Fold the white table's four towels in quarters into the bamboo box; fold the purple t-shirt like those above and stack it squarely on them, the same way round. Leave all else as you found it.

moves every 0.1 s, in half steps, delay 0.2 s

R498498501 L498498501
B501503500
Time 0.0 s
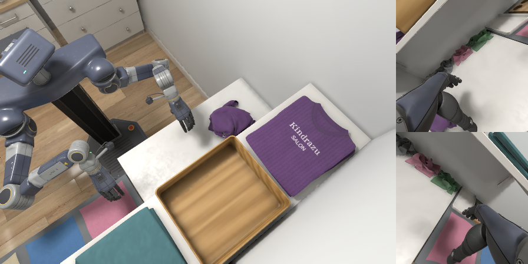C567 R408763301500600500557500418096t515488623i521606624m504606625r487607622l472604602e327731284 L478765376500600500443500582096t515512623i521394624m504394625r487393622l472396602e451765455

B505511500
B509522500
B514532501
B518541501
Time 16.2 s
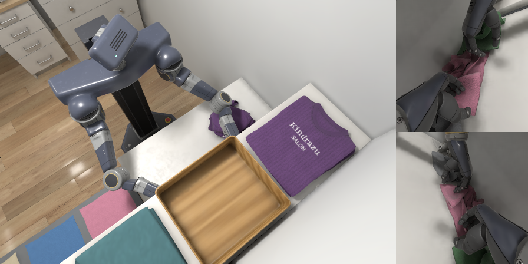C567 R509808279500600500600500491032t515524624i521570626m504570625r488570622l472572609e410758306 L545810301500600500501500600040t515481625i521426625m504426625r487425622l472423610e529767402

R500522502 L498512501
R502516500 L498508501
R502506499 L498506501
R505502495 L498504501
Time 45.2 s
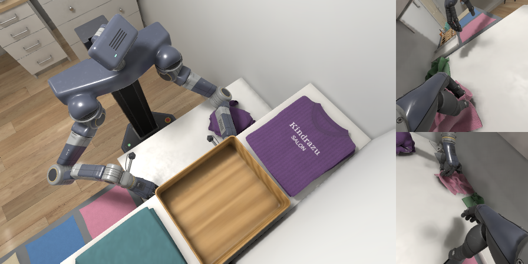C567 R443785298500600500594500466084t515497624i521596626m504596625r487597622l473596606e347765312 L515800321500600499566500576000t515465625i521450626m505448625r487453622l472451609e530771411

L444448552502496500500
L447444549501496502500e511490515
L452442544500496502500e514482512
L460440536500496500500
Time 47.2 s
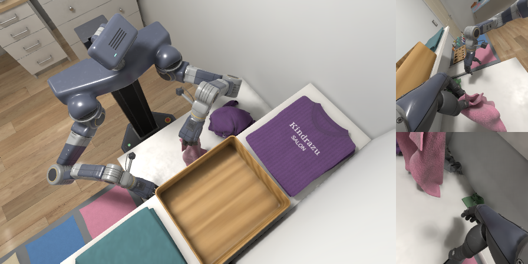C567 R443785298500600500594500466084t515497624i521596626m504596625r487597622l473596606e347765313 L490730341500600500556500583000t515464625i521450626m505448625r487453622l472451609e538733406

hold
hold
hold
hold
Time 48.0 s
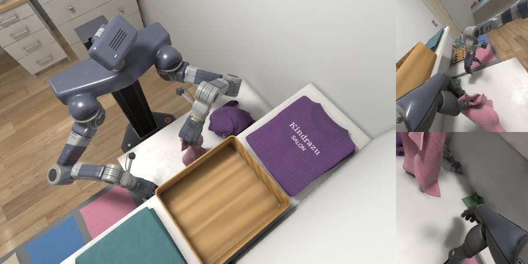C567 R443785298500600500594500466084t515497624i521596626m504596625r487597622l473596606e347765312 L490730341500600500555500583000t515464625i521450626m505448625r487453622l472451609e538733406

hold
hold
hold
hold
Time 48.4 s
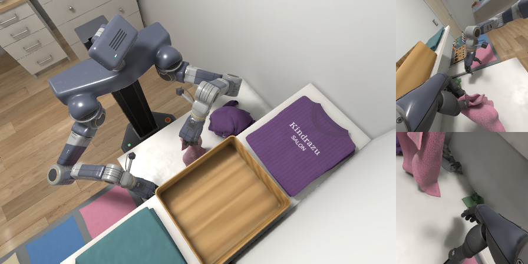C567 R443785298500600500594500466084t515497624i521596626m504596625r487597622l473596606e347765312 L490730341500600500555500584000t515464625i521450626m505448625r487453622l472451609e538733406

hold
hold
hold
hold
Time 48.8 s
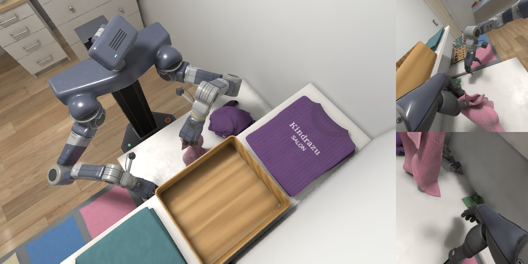C567 R443785298500600500594500466084t515497624i521596626m504596625r487597622l473596606e347765312 L490730341500600500555500584000t515464625i521450626m505448625r487453622l472451609e538733406

hold
hold
hold
hold
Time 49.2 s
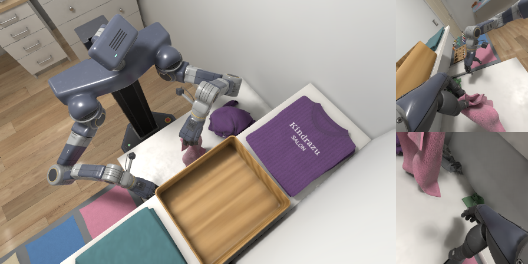C567 R443785298500600500594500466084t515497624i521596626m504596625r487597622l473596606e347765312 L490730341500600500555500584000t515464625i521450626m505448625r487453622l472451609e538733406

hold
hold
hold
hold
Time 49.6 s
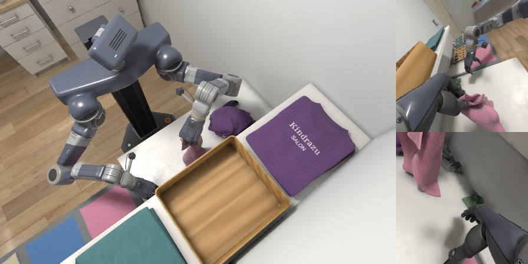C567 R443785298500600500594500466084t515497624i521596626m504596625r487597622l473596606e347765312 L490730341500600500555500584000t515464625i521450626m505448625r487453622l472451609e538733406

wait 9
R499498504502502499500
R499494506505504495500t500502500i500498500m500499500r500498500l499500500
R500490508510506492500t500508501m500498500
R499488512513510489500t500503500m500497500r500497500l500499501
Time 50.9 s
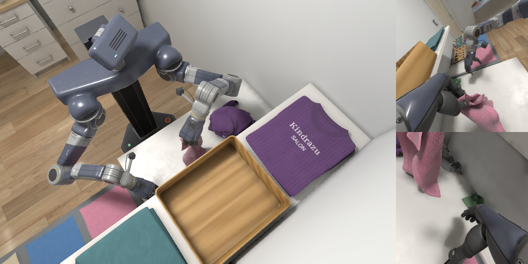C567 R443785299501600502593499464084t515498624i521596626m504596625r487597621l472596607e346766313 L490730341500600500555500584000t515464625i521450626m505448625r487453622l472451609e538733406

R501486515517512488500t500508501i500497500
R502486517520514486500t501519500i500490501m500494500r500497500l500499501
R503486519520514484500t500498500i500499500m501500500
R503484519520514484500t500509499i500495500m500496500r500496500l500497501
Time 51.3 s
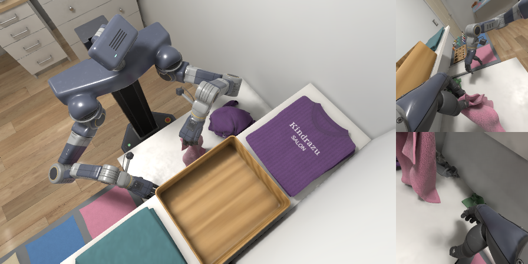C567 R443782302510599512590497457074t515505625i521593626m504593625r487594621l472594607e346768315 L490730341500600500555500584000t515464625i521450626m505448625r487453622l472451609e538733406

R506484518520514484500t499492499i500502499m500498500
R507486520520514484500t500502500m500498500r500496500l500499501e499516514
R507486520520514486500t501516497i500491499m500492499
R509486521520514486500t500499500i500496500m500496500r500497500l500499500
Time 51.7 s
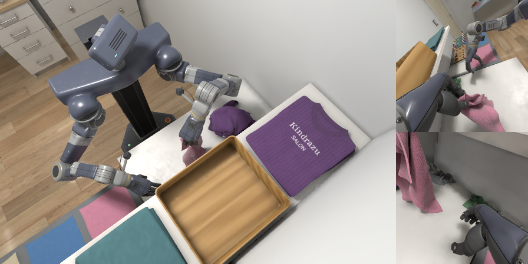C567 R445779307525593527584494445066t515509625i521589626m504589625r488589621l473589609e345774319 L490730341500600500555500584000t515464625i521450626m505448625r487453622l472451609e538733406

R511486521520516484500t500499500i500497500m500497500
R511486521520516484500t499491500i500501500m500499500r500496500l499499500
R512488519518514484500m500499500r500497500l500498500
R513488522518514484500t500500499i500498500m500497500r500496500l500496500
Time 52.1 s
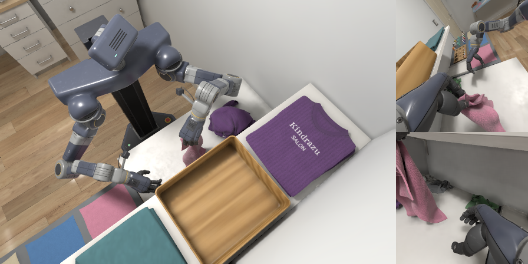C567 R448775311539584538576494435058t515512625i521584626m504585625r488586621l473588609e345779323 L490730341500600500555500584000t515464625i521450626m505448625r487453622l472451609e538733406

R513486522520514484500t501508500i500496500m500498500
R516488520520514486500t500503500i500497500m500497500r500497500l500497500
R516488520520514486500t500509500i500496500m500497500l500498500
R517488523520512484500t501518497i500490499m500494499r500497500l500497500
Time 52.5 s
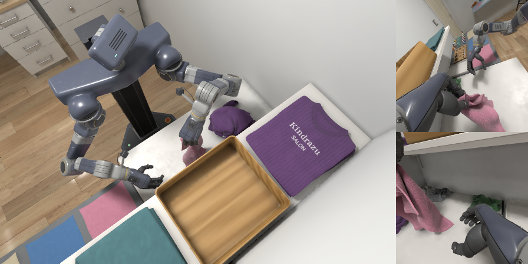C567 R452772316552573545567497426051t515515624i521581625m504582625r488582621l473584609e347785328 L490730341500600500555500584000t515464625i521450626m505448625r487453622l472451609e538733406

R518488521519510482500t500502500i500498500m500499500e510526527
R519490521519504480500t500508499i500493500m500495500r500496500l500497500
R519490521517500480500t499491501i500502500m500499500
R523490522518498478500t500495501i500499500m500497500r500496500l500497500
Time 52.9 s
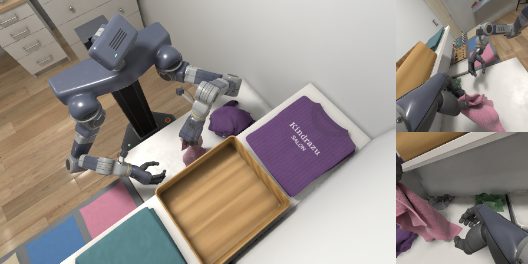C567 R457769321564557551562500422038t515524624i521575625m504578625r488579621l473581609e350792334 L490730341500600500555500584000t515464625i521450626m505448625r487453622l472451609e538733406

R525490525518498478500r500498500
R527490525518498478500t500500501i500498500m500497500r500497500l500497500
R529490526518498478500t500508499i500496500m500499500
R531492526518496478500t500503500i500498500m500498500r500497500l500497500
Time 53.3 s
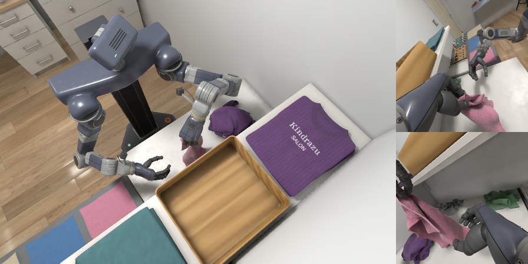C567 R462766326572538559563500422040t515519625i521574625m504575625r488575622l473577609e355799342 L490730341500600500555500584000t515464625i521450626m505448625r487453622l472451609e538733406

R528492521515498479500t500508499i500496500m500498500
R524494520513498482500t501509498i500495499m500496500l500498500e521518530
R517496514509498488500t500498500i500501500m500499500
R510496509506500493500i500502500 L498498501
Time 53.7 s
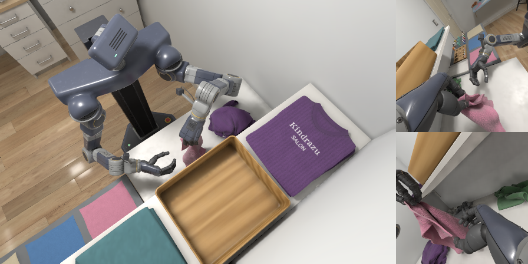C567 R468764330575521563565500424031t515526624i521570625m504572625r488572621l472575609e360804349 L490730341500600500555500584000t515464625i521450626m505448625r487453622l472451609e538733406

R503498505503500497500
hold
hold
hold
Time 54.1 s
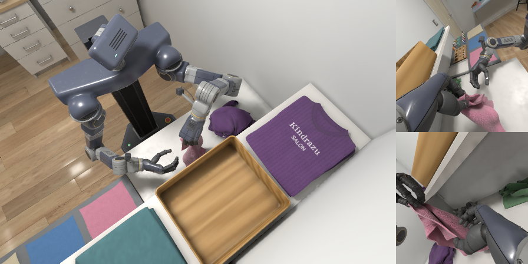C567 R470764332575515564565500424034t515523624i521571625m504572625r488572621l472574609e363806353 L490730341500600500555500584000t515464625i521450626m505448625r487453622l472451609e538733406

hold
R501498504t500501500r500499500
R504500507t500500501i500501500r500498500l500498500
R509500513t500507499i500497500m500499500
R515500516t500502500i500497500m500497500r500498500l500498500
R518502519t501509498i500496500m500498500
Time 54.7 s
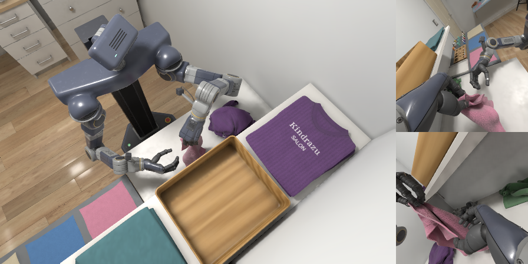C567 R472764333575515564565500424032t515524625i521571625m504572625r488571621l472573609e363806353 L490730341500600500555500584000t515464625i521450626m505448625r487453622l472451609e538733406

R519502523t501517495i500492498m500495499r500498500l500498500
R521502524t500501500i500499500m500499500
R521502522t500507498i500495499m500497499
R521504522t499489503i500503501m500500501
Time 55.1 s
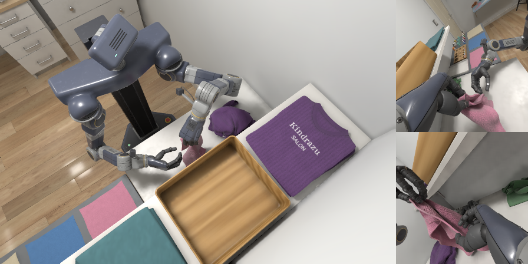C567 R476764338575515565565500424014t516537621i521564624m504567624r488569621l472571609e366806353 L490730341500600500555500584000t515464625i521450626m505448625r487453622l472451609e538733406

R521504522
R518504519
R515502516
R511502513
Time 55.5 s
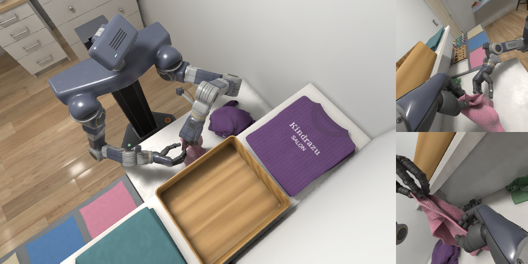C567 R481765342575515565565500424025t515527624i521567625m504567625r488568621l472570609e368807353 L490730341500600500555500584000t515464625i521450626m505448625r487453622l472451609e538733406

R506502508
R501500504
hold
hold
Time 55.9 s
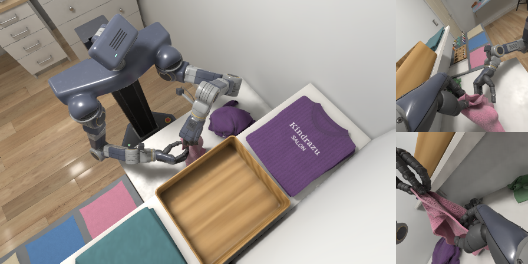C567 R483766344575515565565500424026t515526624i521567625m504567625r488568621l472570609e369807353 L490730341500600500555500584000t515464625i521450626m505448625r487453622l472451609e538733406

hold
hold
Re495498495
hold
hold
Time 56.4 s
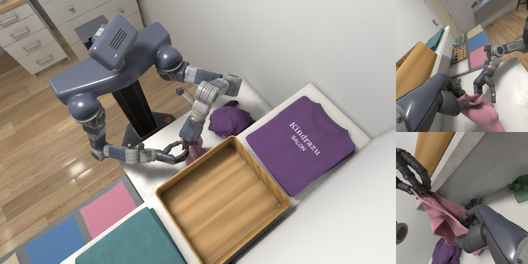C567 R483766344575515564565500424026t515526624i521567625m504567625r488568621l472570609e369807353 L490730341500600500555500584000t515464625i521450626m505448625r487453622l472451609e538733406

Rt500505500i500497500m500496500r500496500l500496500
Rt500506500i500496500m500495500r500495500l500495500
Ri500496500m500495500r500495500l500495500
Rt500505500i500496500m500495500r500495500l500495500
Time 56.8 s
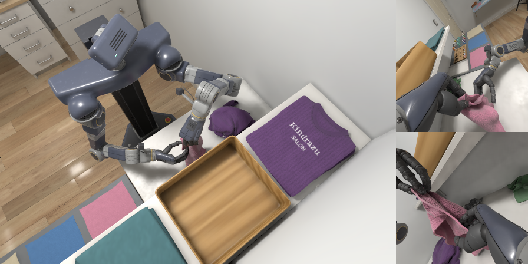C567 R483766344575515564565500424022t515528624i521565625m504565625r488566621l472568609e369807353 L490730341500600500555500584000t515464625i521450626m505448625r487453622l472451609e538733406

Rt500504500i500496500m500495500r500495500l500495500
Rt500504500i500496500m500495500r500495500l500495500
Rt500505500i500496500m500495500r500495500l500494500
Rt500505500i500496500m500495500r500495500l500494500
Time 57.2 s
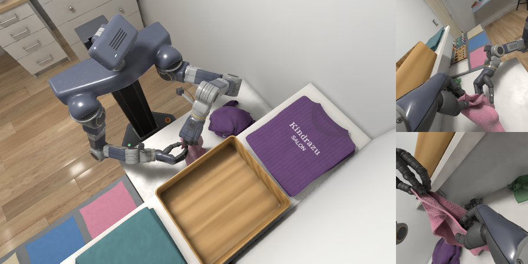C567 R483766344575515564565500424010t515534624i521560625m504559626r488560622l472562609e369807353 L490730341500600500555500584000t515464625i521450626m505448625r487453622l472451609e538733406

Rt500505500i500495500m500494500r500495500l501494500
Rt500505500i500495500m500494500r500495500l501494500
Rt500507500i500494500m500494499r500495500l500494500
Ri500493499m500493498r500495500
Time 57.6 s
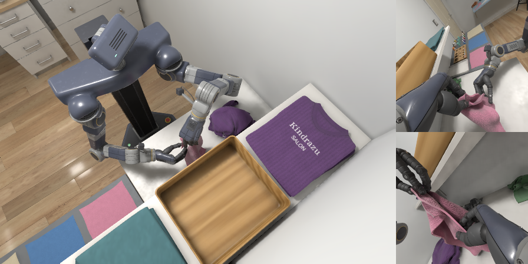C567 R483766344575515564565500424002t515538625i521556626m504553627r488553622l472553609e369807353 L490730341500600500555500584000t515464625i521450626m505448625r487453622l472451609e538733406

Rt500504498i500492498m500493498r500496500
Rt501514495i499492497m501494497r500497500
Rt503535487i498482493m501488494
Rt506550475i497475488m502485492
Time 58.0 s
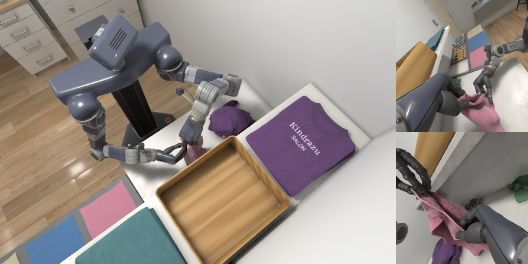C567 R483766344575515564565500424000t515536626i522552626m504551627r488548622l472549609e369807353 L490730341500600500555500584000t515464625i521450626m505448625r487453622l472451609e538733406

Rt506552470i496472486m502483491
Rt505550470i494470485
Rt506549470
Ri496469484
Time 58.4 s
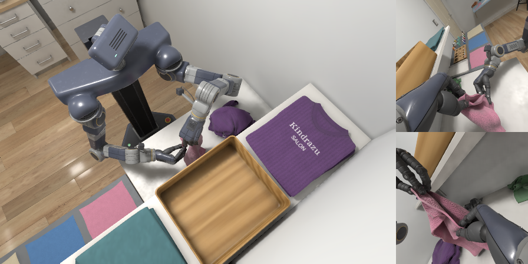C567 R483766344575515564565500424000t516543626i522554627m504549626r488547622l472549609e369807353 L490730341500600500555500584000t515464625i521450626m505448625r487453622l472451609e538733406

hold
hold
hold
hold
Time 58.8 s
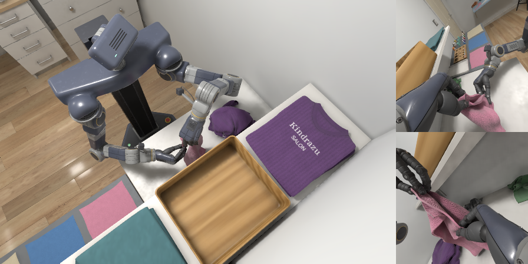C567 R483766344575515564565500424000t516543626i522554627m504549626r488547622l472549609e369807353 L490730341500600500555500584000t515464625i521450626m505448625r487453622l472451609e538733406

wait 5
R492498498498500501500
R485496492495498505500 L498500501
R477490486489498510500 L498502501
R467486482486496515500 L498504501
R463484476483494520500 L497504503
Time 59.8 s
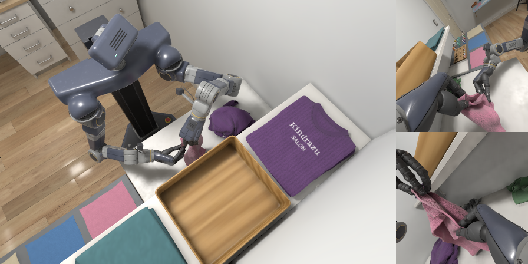C567 R480765342574521564566499425000t516543626i522554627m504549626r488547622l472549609e367805348 L490731341500600500555500584000t515464625i521450626m505448625r487453622l472451609e538733406

R461480474480494522500 L497504503
R463476476480494522500e474440413 L497504503
R466476477480494522500 L497504505
R470474480478494521500 L497504505
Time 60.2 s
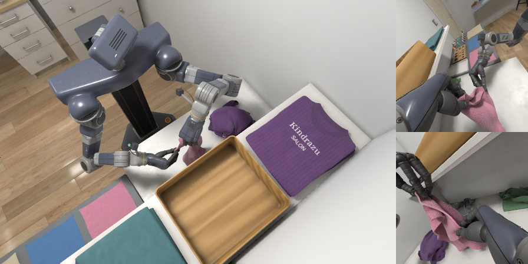C567 R472762336566541563569500428000t516543626i522555627m504549627r488547622l472549609e362795330 L490732341500600500555500584000t515464625i521450626m505448625r487453622l472451609e538734406

R475472484478496521500 L499504506
R479470485478496521500 L499504506
R479468485478496521500 L497504505
R479464487478496521500 L497502505
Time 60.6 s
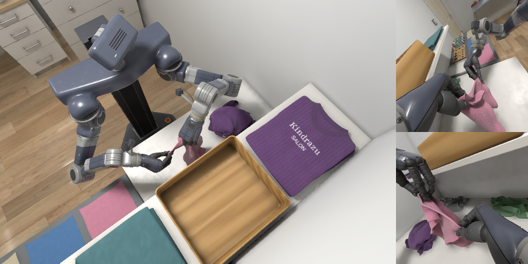C567 R466757331557559557571499430000t516543626i522555627m504549627r488547622l472549609e360783318 L489733342500600500555500584000t515464625i521450626m505448625r487453622l472451609e538735407

R481462487478496521500 L497502505
R486460490478494521500e511408455 L496504507
R490460491478496521500 L496504507
R493460494478496521500 L496502507
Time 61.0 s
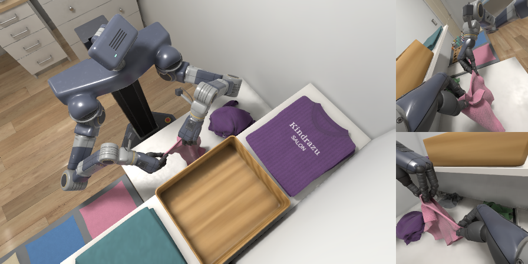C567 R462749327542578546574499433000t516543625i522555627m504549627r488547622l472549609e362760304 L489734343500600500555500584000t515464625i521450626m505448625r487453622l472451609e538736407

R494460499476496521500 L496502507
R498460500476496521500 L496504509
R502462500477496519500 L496504509
R501462502477496519500 L496504509
